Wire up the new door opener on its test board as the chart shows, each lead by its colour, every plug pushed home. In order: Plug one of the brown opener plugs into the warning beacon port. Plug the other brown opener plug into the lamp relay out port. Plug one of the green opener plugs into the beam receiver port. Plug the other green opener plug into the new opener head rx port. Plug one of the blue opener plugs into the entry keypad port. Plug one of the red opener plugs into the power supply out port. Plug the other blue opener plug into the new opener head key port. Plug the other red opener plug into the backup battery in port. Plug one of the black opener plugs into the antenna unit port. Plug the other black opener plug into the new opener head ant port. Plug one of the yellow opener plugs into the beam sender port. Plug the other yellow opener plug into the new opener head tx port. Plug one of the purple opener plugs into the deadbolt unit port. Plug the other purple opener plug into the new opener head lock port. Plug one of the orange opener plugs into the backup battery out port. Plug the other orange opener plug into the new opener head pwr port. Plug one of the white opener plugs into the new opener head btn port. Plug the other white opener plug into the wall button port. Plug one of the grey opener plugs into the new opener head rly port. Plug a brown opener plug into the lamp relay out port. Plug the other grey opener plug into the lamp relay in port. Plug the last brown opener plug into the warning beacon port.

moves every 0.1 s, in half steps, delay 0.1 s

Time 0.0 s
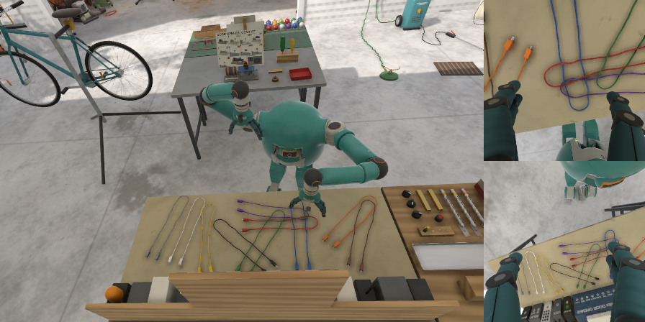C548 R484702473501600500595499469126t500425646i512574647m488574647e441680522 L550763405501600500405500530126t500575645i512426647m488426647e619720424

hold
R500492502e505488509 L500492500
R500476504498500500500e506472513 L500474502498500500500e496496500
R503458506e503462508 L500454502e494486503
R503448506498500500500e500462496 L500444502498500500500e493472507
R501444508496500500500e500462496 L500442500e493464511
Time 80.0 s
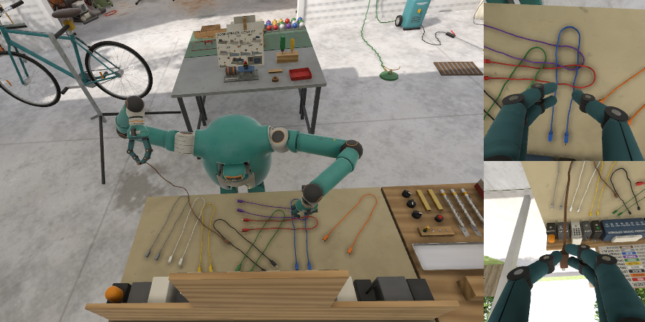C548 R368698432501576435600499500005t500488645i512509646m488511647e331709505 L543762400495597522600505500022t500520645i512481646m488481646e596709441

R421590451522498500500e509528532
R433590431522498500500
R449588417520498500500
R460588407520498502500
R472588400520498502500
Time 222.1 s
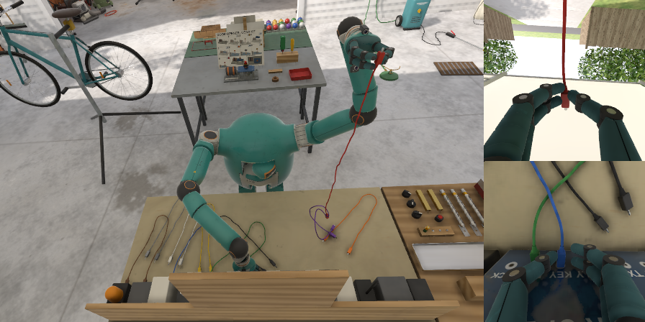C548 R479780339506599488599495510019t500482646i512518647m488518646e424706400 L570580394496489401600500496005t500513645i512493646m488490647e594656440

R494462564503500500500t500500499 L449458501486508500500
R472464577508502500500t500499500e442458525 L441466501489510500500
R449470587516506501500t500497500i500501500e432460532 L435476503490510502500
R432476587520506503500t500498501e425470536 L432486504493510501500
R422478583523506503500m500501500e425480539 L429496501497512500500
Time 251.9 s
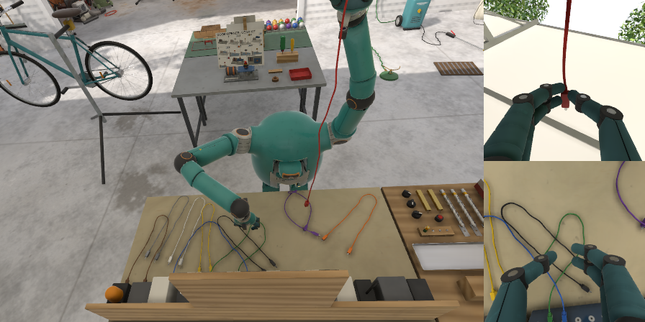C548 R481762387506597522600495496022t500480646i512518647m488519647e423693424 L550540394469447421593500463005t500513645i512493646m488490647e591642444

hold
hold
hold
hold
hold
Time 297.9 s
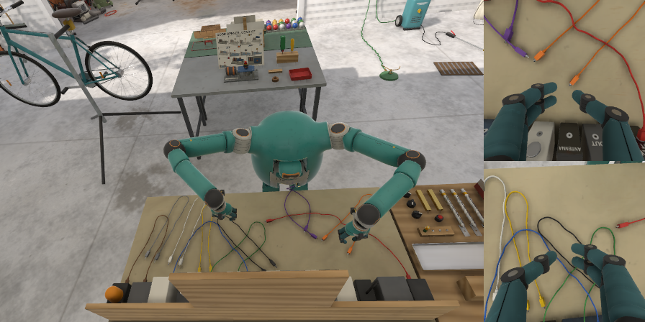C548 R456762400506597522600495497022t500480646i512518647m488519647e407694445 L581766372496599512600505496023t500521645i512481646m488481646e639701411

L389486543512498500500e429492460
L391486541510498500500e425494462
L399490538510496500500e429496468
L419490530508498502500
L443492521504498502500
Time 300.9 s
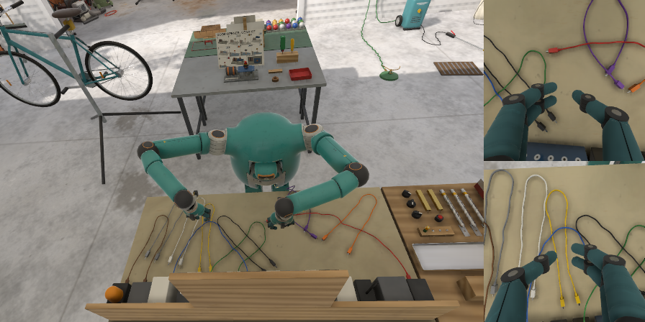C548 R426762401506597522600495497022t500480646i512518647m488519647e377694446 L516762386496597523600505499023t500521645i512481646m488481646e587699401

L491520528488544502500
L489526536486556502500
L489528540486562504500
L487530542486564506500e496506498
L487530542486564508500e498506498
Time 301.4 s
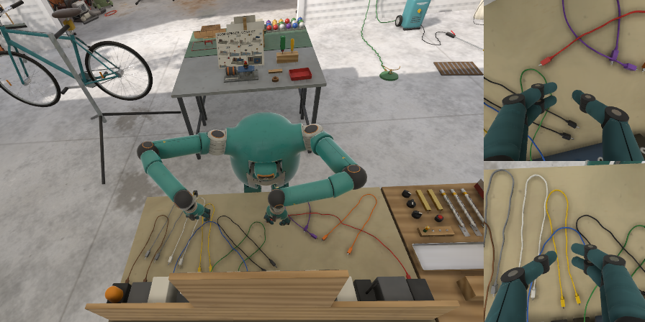C548 R426762401506597522600495497022t500480646i512518647m488519647e377694446 L513769396501599511586505449023t500521645i512481646m488481646e585702400

L489530540488564510500e502514498
L489532540490564512500e506520498
L489528538490562512500
L491530538492562512500
L491528536496556514500
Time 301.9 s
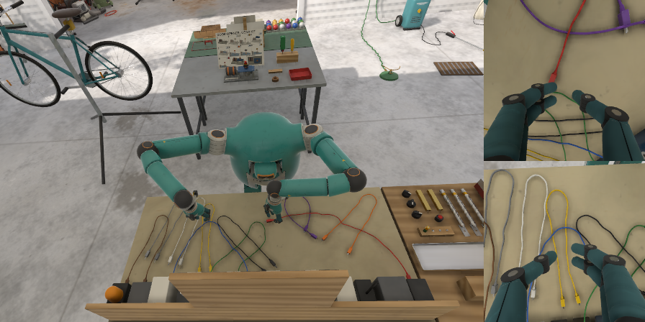C548 R426762401506597522600495497022t500480646i512518647m488519647e377694446 L510777407493600502540505408023t500521645i512481646m488481646e587707400

L493522530498548512500
L496512516498528506500
L498504504
hold
hold
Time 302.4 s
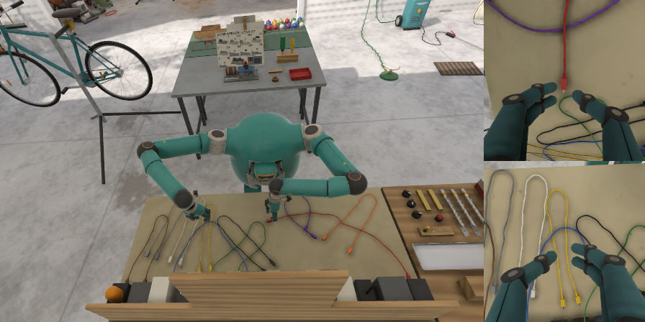C548 R426762401506597522600495497022t500480646i512518647m488519647e377694446 L508780411488599503517505402023t500521645i512481646m488481646e588710400

hold
L498520502
L496540504
L496546504
L498542502500500498500
L498540500
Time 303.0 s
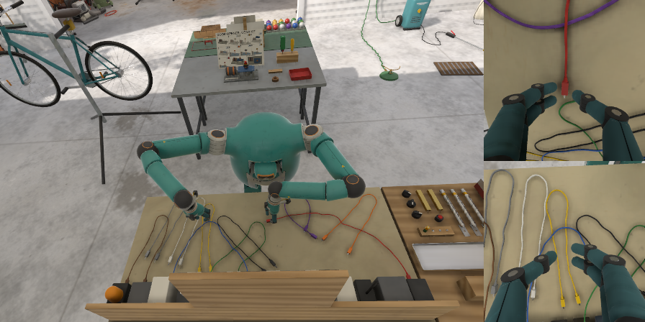C548 R426762401506597522600495497022t500480646i512518647m488519647e377694446 L508788412489599503518505402023t500521645i512481646m488481646e586716399

L500534500500500500500
L500520500
hold
L500506502t500497501i500505500m500505500
hold
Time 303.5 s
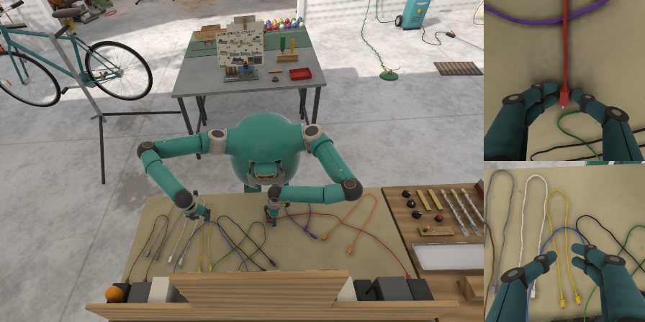C548 R426762401506597522600495497022t500480646i512518647m488519647e377694446 L508793411489599503518505402021t500520645i512481646m488482646e586719398

hold
Lt500495500i500505500m500505500
Li500505500m500505500
Lt500495500i500505500m500505500
Lt500495500i500505500m500505500
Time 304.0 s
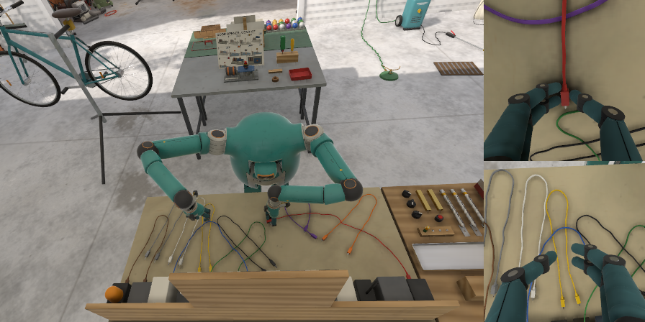C548 R426762401506597522600495497022t500480646i512518647m488519647e377694446 L508793411489599502518504402010t500516646i512488647m488489647e586719398

Lt500500499i500505500m500501500
Lt500497499i500502499m500502499
Lt500492497i500505498m500505498
Lt500487495i500507497m500509496
Lt500486495i500509497m500510496
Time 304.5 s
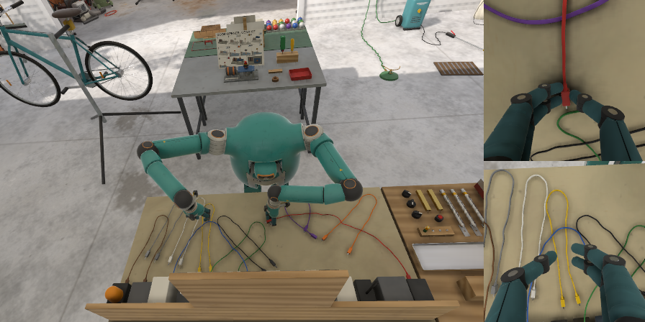C548 R426762401506597522600495497022t500480646i512518647m488519647e377694446 L508793411489599503518505402007t500515645i512490646m488490647e585719398

hold
Li500509496
Lt500488495
hold
hold
L502482502t500482492i500513494m500514493e502482500
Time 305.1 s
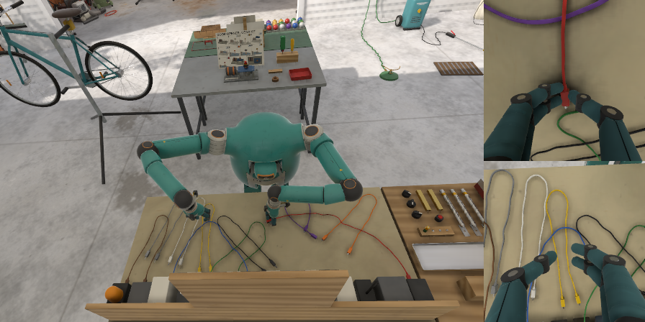C548 R426762401506597522600495497022t500480646i512518647m488519647e377694446 L508794411489599503518505402006t500514645i512490646m488490647e585719398

L504458500502498500500t500480491i500515494m500516493e508466502
L514440492500486502500t500483492i500513494m500514493
L532442483500472500500t500487494i500510496m500512495
L553458473502454500500
L569474462502440500500
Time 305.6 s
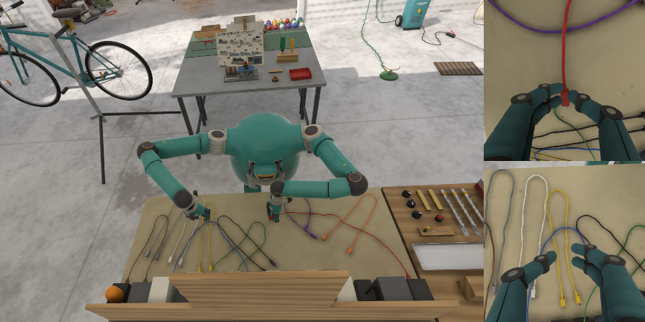C548 R426762401506597522600495497022t500480646i512518647m488519647e377694446 L513781409489599501533505406006t500513645i512490646m488490647e594710402

L575482460500436500500t500486494
L575484460500434500500
L575484460500434500500e561478545
L573484460500434500500
L573484460500434500500
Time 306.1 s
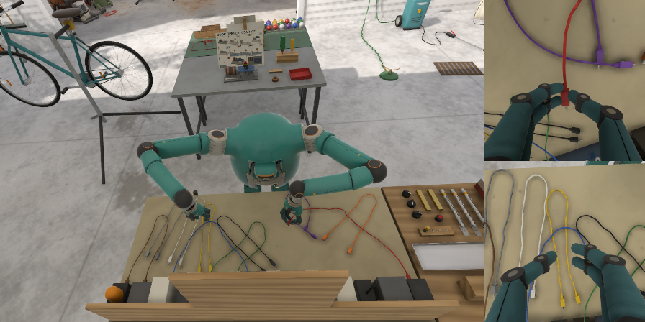C548 R426762401506597522600495497022t500480646i512518647m488519647e377694446 L533776398490599495582506443006t500513645i512490646m488490647e613705414

L575484458502434498500
L577484456502434498500
L579484458500434500500
L585484456500434500500
L593486452500436500500
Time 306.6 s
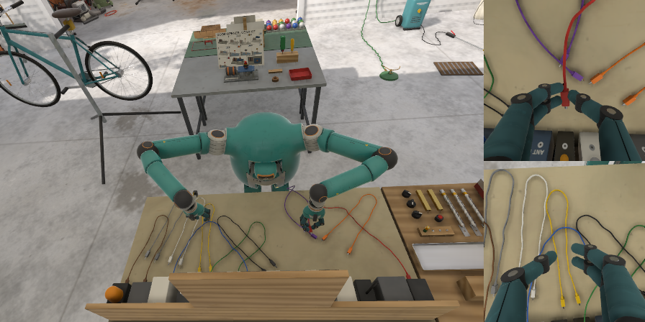C548 R426762401506597522600495497022t500480646i512518647m488519647e377694446 L555772386495599491600506503006t500513645i512490646m488490647e625702426

L599488450500440500500e529488541
L603490447500444500500e523490535
L601492452500454500500e519498530
L599496456500464500500t500485493i500511495e515498524
L597500456500476500500t500486494
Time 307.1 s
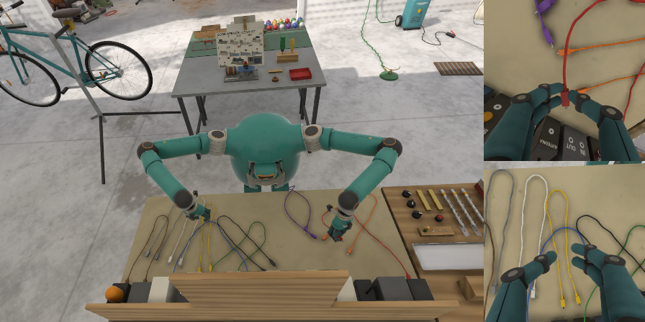C548 R426762401506597522600495497022t500480646i512518647m488519647e377694446 L580769374499599490587506550006t500513645i512490646m488490647e631701434

L595506458500486498500
L595506460500496498500
L597510460500504500500
L597512462500508500500
L595514462498512498500
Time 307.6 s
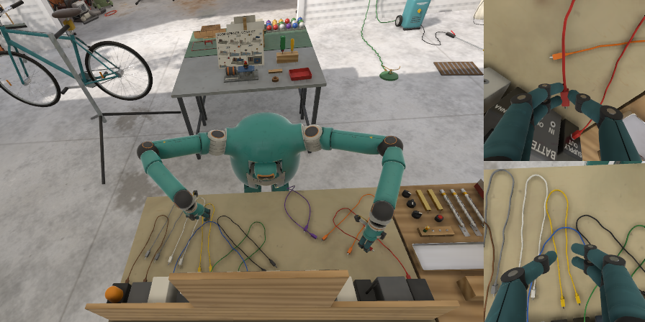C548 R426762401506597522600495497022t500480646i512518647m488519647e377695446 L610771361500600491581505558006t500513645i512490646m488490647e633704436

L581516460498522498500t500485493
L561518461500534500500t500483492i500513494m500514494
L527522465500550500500t500481491i500515493m500516493e481514466
L495526470498562498500t500483492i500513494m500515493
L477524473498566498500t500482491i500514494m500516493
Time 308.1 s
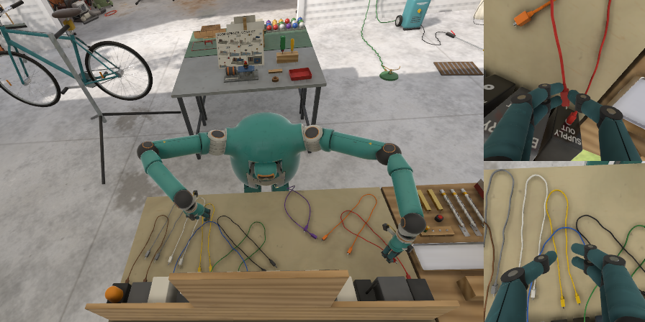C548 R426762401506597522600495497022t500480646i512518647m488519647e377694446 L626776351496600491596506529006t500513645i512491646m488490647e629708429

L475526473500564498500t500487494i500511496m500512495
L477526469500546498500
L481526468500526500500
L489516478498512500500t500486494i500511495
hold
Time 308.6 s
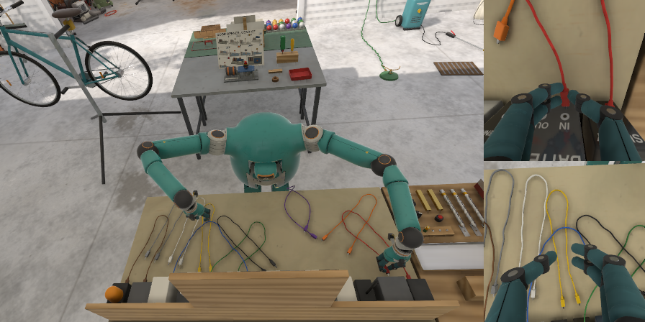C548 R426762401506597522600495497022t500480646i512518647m488519647e377694446 L620783343493600493599506486006t500513645i512490647m488490647e623714421

hold
hold
hold
L500500492502500500500
L500498486504502500500
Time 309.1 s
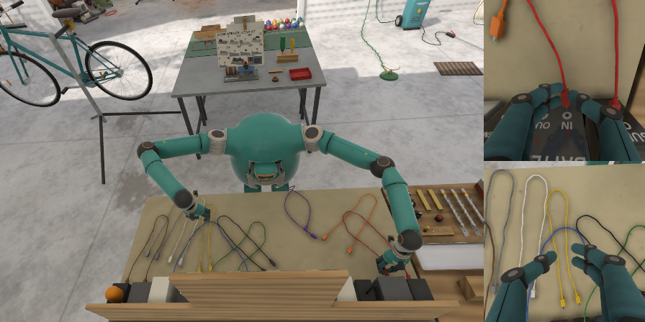C548 R426762401506597522600495497022t500480646i512518647m488519647e377694446 L620783343494600493599505486006t500513645i512491646m488490647e622715420

L500498484504502500500
L500500486
L500502488
L500502490
L500500490
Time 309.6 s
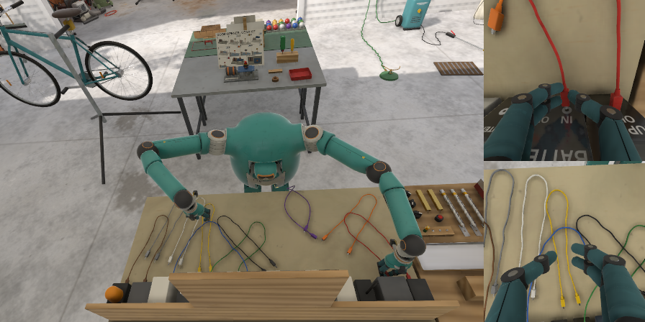C548 R426762401506597522600495497022t500480646i512518647m488519647e377694446 L620783339494600495599506485006t500513645i512491646m488490647e617717415

L500498486
L500500480t500484493i500512494m500514494
L497500474t500482491i500514493m500515493
L497500478t500480490i500516492m500517492
L498500484i500516493
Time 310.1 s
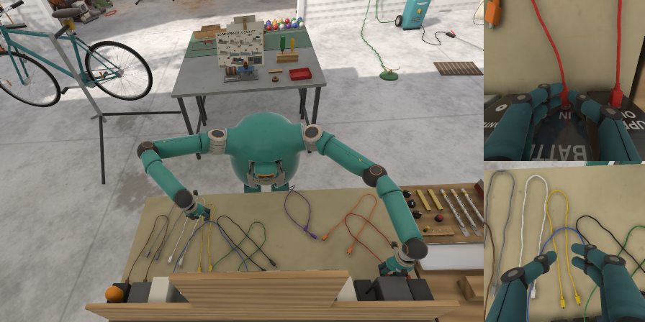C548 R426762401506597522600495497022t500480646i512518647m488519647e377694446 L620783336494600496599506485006t500513645i512490646m488490647e612718411

hold
hold
L498498484
L498496482
L498494482
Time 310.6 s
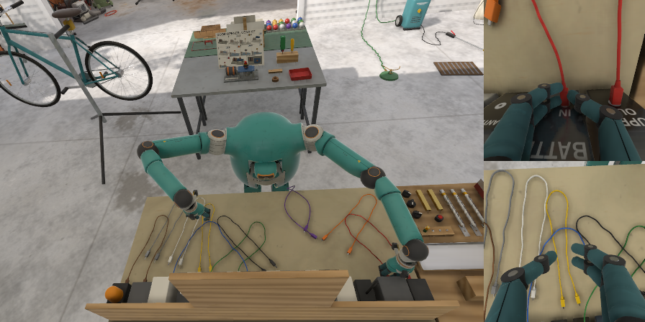C548 R426762401506597522600495497022t500480646i512518647m488519647e377694446 L620783336494600497599506485005t500512644i512490646m488489647e611718410

L498496482
L498500482
L498502482
hold
L498498482
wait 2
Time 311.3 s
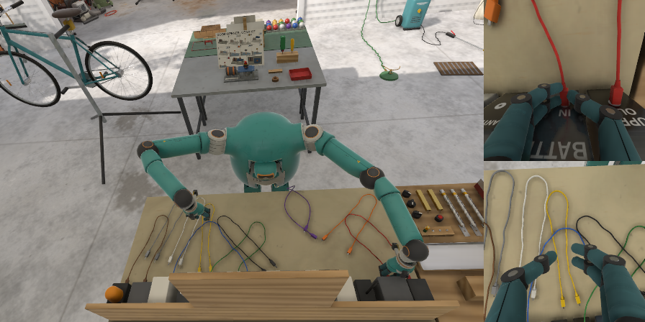C548 R426762401506597522600495497022t500480646i512518647m488519647e377694446 L620783336494600497599506485005t500512644i512490647m488489647e611719410

hold
L498500492
L500500502t500482491
L500502502t500488494i500510495m500511495
Lt500499498i500499498m500500498
Lt500507501i500492500m500493500
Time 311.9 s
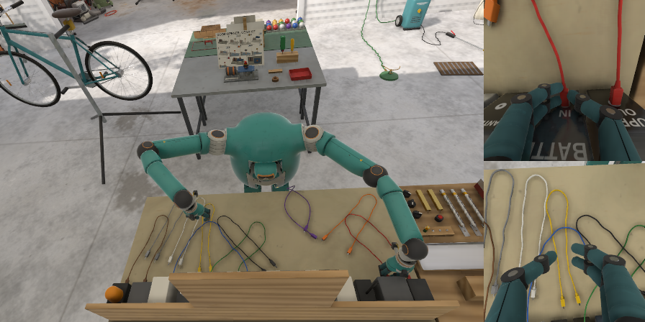C548 R426762401506597522600495497022t500480646i512518647m488519647e377694446 L620783336494600495599506485006t500513645i512490646m488489647e614718413

Lt500508501i500491501m500491500
Lt500508501i500491501m500492500
Lt500503501i500496501m500496501
Li500499500m500499500
Lt500499500
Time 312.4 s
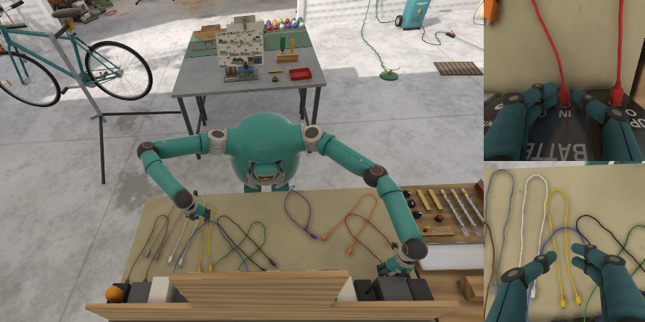C548 R426762401506597522600495497022t500480646i512518647m488519647e377694446 L620783336494600495599506485022t500520645i512481647m488481646e614718413

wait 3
L500478508
L498458518
L495452542e545454547
L484462566500496500500e560452563
L443476559500488500500
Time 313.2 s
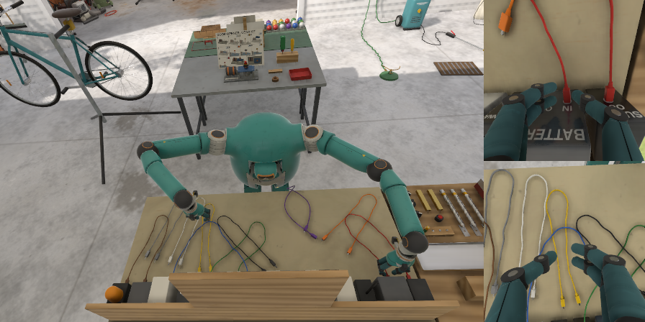C548 R426762401506597522600495497022t500480646i512518647m488519647e377694446 L619775343494600495599505486022t500520645i512481647m488481646e624709422

L401488538500480502500
L378494521500476502500
L374498515500474500500
L374500513500474500500e473490473
L374498511500474502500e465490465
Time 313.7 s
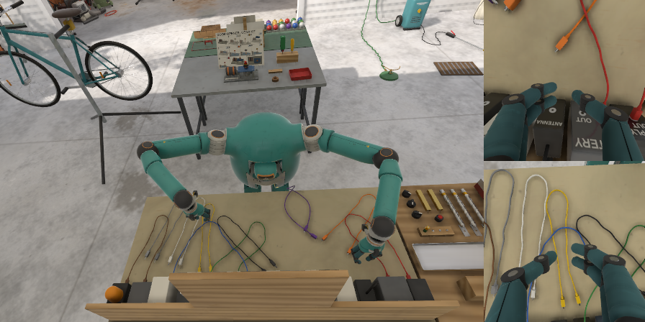C548 R426762401506597522600495497022t500480646i512518647m488519647e377694446 L594773351495600493600505503022t500520645i512481647m488481646e624707424

L376498511500476502500e459494461
L376498511500476500500e451496457
L374498511498474500500e441494453
L376500513498474500500
L376498511500474500500
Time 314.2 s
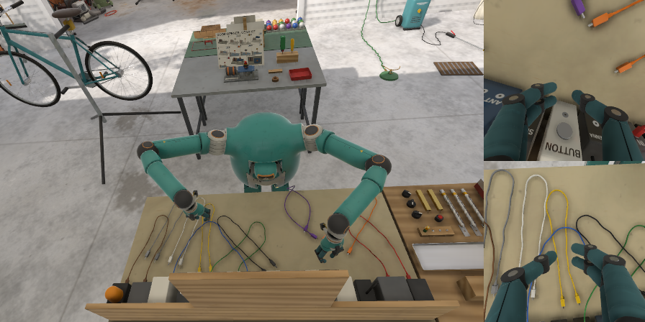C548 R426762401506597522600495497022t500480646i512518647m488519647e377694446 L556772354498600490595505529022t500520645i512481647m488481646e608704410

L374498511500474502500
L376500511498474500500e413496460
L378500511498476500500e405492464
L380504515498476500500e403498470
L392508515500478500500e407504478
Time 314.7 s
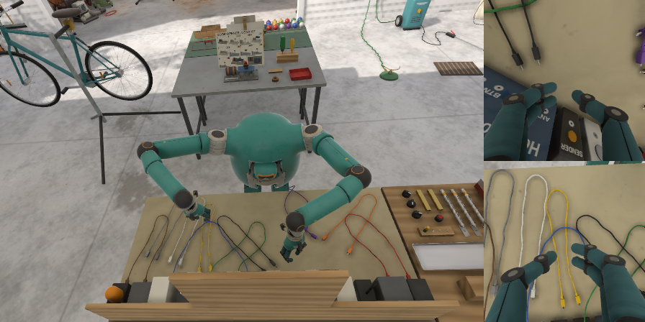C548 R426762401506597522600495497022t500480646i512518647m488519647e377695446 L521772357501599489586505551022t500520645i512481647m488481646e583704399

L414508512500482500500
L442510511498488500500
L470508507
hold
L500500500500500502500
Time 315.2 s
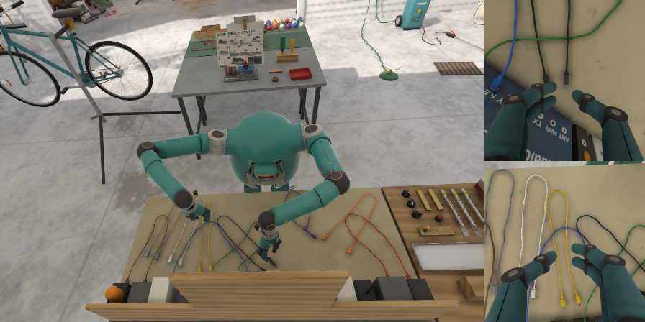C548 R426762401506597522600495497022t500480646i512518647m488519647e377694446 L504774360502599489579505561022t500520645i512481647m488481646e570705397

hold
hold
L502528498500498500500
L502556498
L502568498
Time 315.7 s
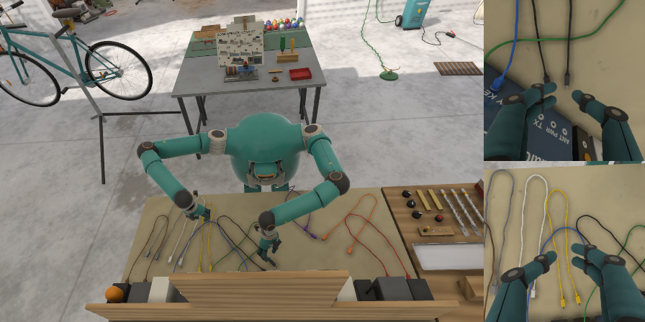C548 R426762401506597522600495497022t500480646i512518647m488519647e377694446 L504779360502599489578505562022t500520645i512481647m488481646e570709396

L500564498500498498500
L500558500e490526496
L500546500e494518498
L498526500
hold
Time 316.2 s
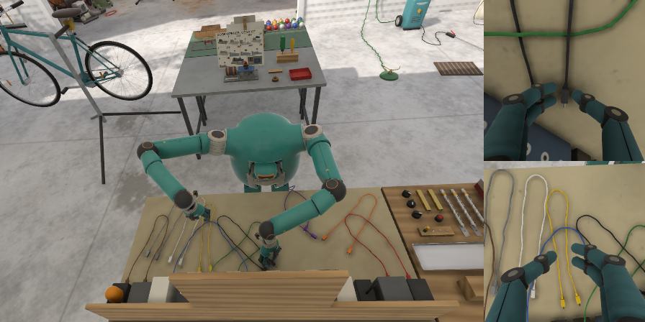C548 R426762401506597522600495497022t500480646i512518647m488519647e377695446 L504794360503599489578504563022t500520645i512481647m488481646e568715396

hold
Lt500497500i500504500m500504500
Lt500496500i500505500
Li500505500m500505500
Lt500496500i500505500m500505500
Lt500496500i500505500m500505500
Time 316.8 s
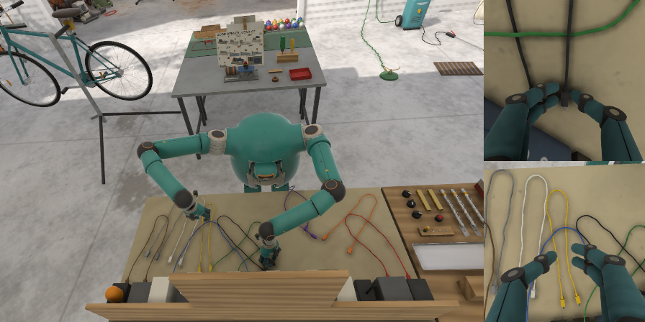C548 R426762401506597522600495497022t500480646i512518647m488519647e377695446 L504794360503599489578504563015t500517645i512485647m488485646e568715396

Lt500496500i500505500m500505500
Lt500496500i500505500m500502500
Lt500501500i500505500m500499500
Li500503500
Lt500495498i500504498m500506498
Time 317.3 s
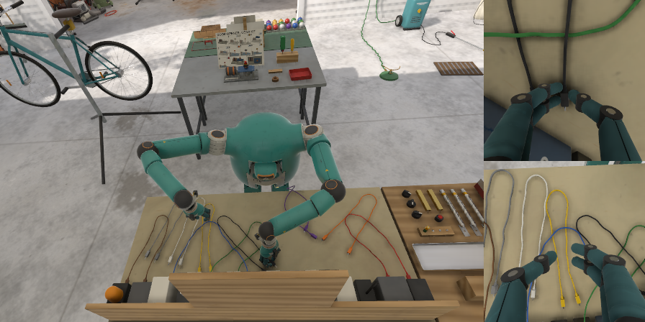C548 R426762401506597522600495497022t500480646i512518647m488519647e377695446 L504794360503599489578505563009t500515646i512490647m488487647e568715396

Lt500489496i500506497m500510497
Lt500485494i500509496m500512496
L502502500t500487495i500509496
hold
hold
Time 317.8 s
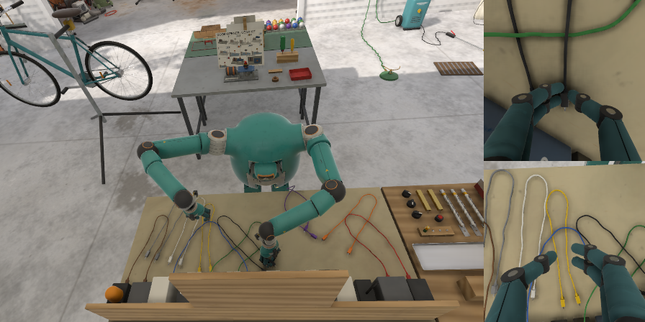C548 R426762401506597522600495497022t500480646i512518647m488519647e377695446 L504794360503599489578505563006t500513645i512491646m488489647e568716396

L502476500t500482492i500513494m500515494
L504452500t500480490i500515493m500517492
L518436500500502502500
L538436499500504502500
L570442498500508500500
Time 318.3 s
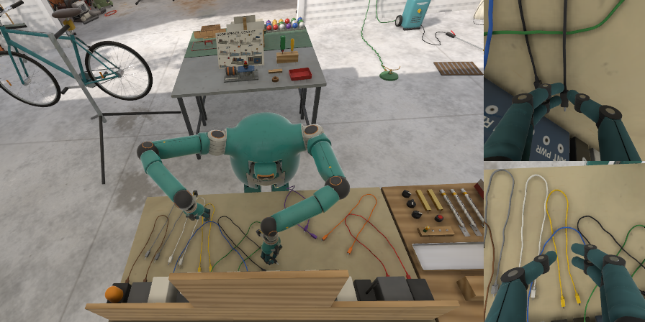C548 R426762401506597522600495497022t500480646i512518647m488519647e377695446 L509781360502599489579506561005t500512645i512491646m488489647e574709397

L600450500502510500500e591466524
L612456499504510500500e597468532
L606458497502510502500e589474536
L584468498502510500500
L558476499502506500500
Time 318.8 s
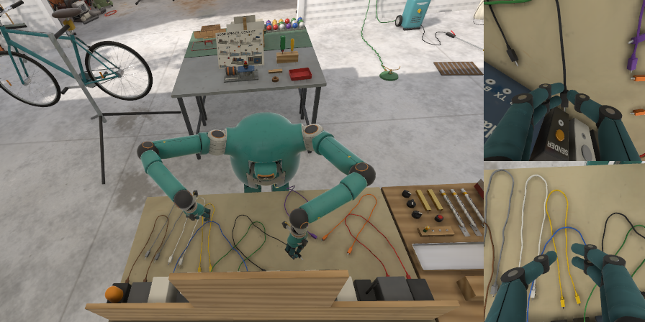C548 R426762401506597522600495497022t500480646i512518647m488519647e377694446 L536769359500599490584506554005t500512645i512491646m488489647e598701405

L530490499
hold
hold
hold
hold
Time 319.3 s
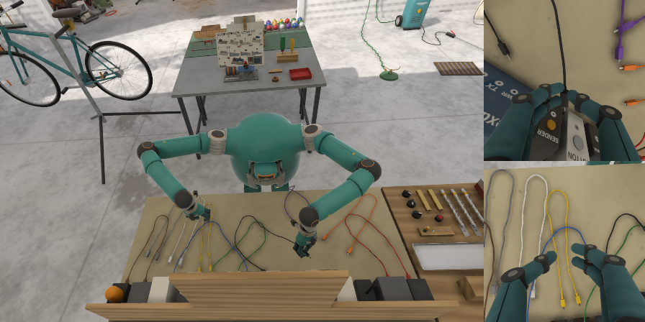C548 R426762401506597522600495497022t500480646i512518647m488519647e377694446 L539768359500600490585505553005t500512645i512491646m488489647e601701406

B500501500
L500500500500502500500 B500504500
B500508500
L502502500500500500500 B500513500
B500519500
B501524500
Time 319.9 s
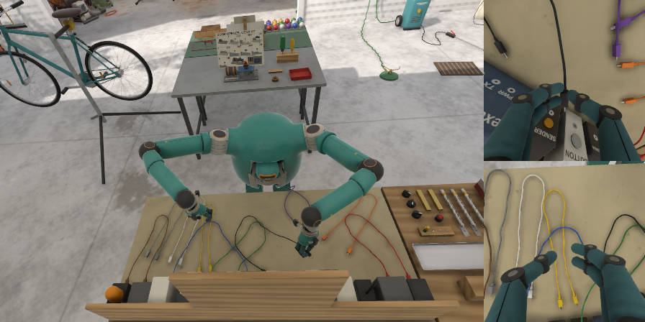C548 R429762401506597522600495497022t500480646i512518647m488519647e380694446 L542768359500600490585505552005t500512645i512491646m488489647e604701406

L504500500 B501527501
B501530501
B500533500
B500535500
B501535500
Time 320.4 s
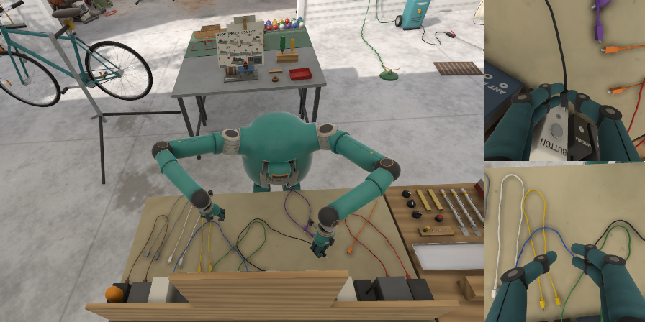C548 R447762400506597522600495497022t500480646i512518647m488519647e400694445 L560768358500600490585505553005t500512645i512491646m488489647e624701406

B501535500
B501534500
B501533501
B500531501
B500527500
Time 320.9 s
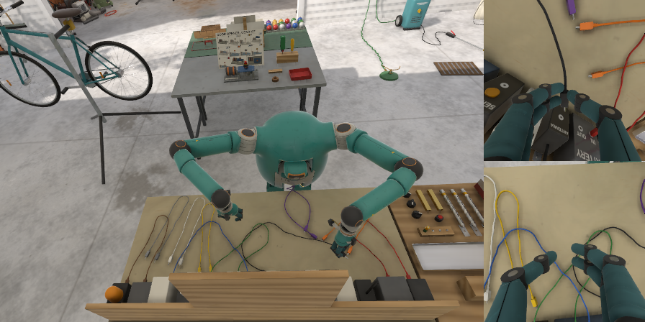C548 R467762399506597522600495497022t500480646i512518647m488519647e419694444 L580768358500600490585505553005t500512645i512491646m488489647e643701405

B500523500
B501519500
B501514500
B500509500
hold
